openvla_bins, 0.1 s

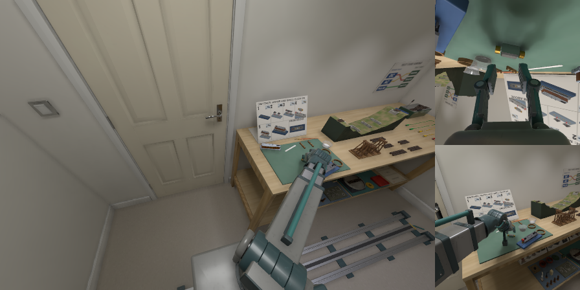R 573 79 917, 34 8 94, -93 -10 35, 37. Base. Camera 756, 0 -72 -70

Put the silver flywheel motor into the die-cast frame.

128 128 129 105 114 107 84 128 128 128
